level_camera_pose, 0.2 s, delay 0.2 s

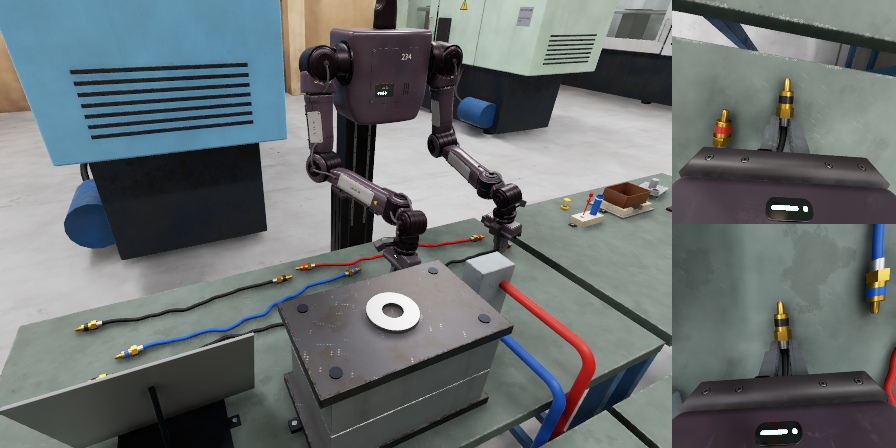R 179 710 856, -16 98 -8, -47 0 88, 13. L 571 711 1066, 15 99 8, 47 0 -88, 13. Base. Camera 1586, 1 51 86, 100 -1 0
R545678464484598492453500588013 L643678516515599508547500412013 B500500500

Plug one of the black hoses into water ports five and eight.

R545675464485598492453500588000 L643674516515599508547500412000
